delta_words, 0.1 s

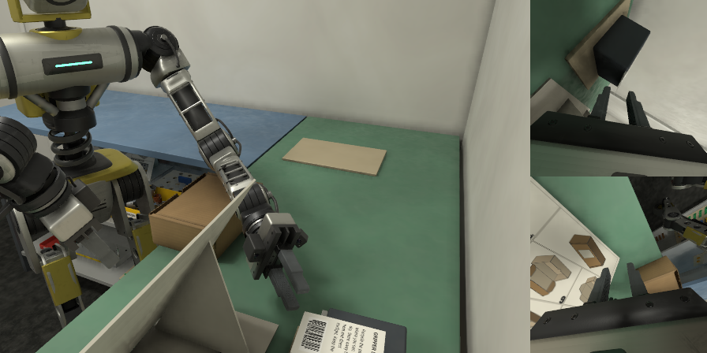R -240 361 481, 31 91 29, -69 0 73, 30. L 47 417 456, 35 24 -91, 32 -94 -12, 30. Base. Camera 511, 0 44 90, 100 0 0

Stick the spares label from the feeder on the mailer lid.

R right 0 L right 5 down 2 near 15 tipaway 0 B500500500
